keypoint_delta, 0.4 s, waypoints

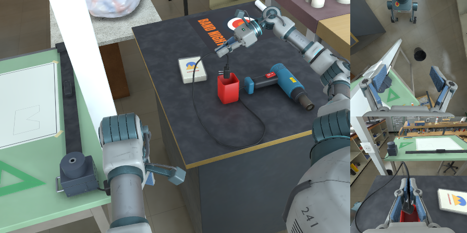R 105 710 1087, -87 38 -31, -33 1 94, 5. L -130 643 415, 0 100 0, -28 0 -96, 96. Base. Camera 1868, -6 68 73, 100 9 0

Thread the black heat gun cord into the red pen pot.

R502501502498499503502499495 L500500500500500500500500500 B500500500
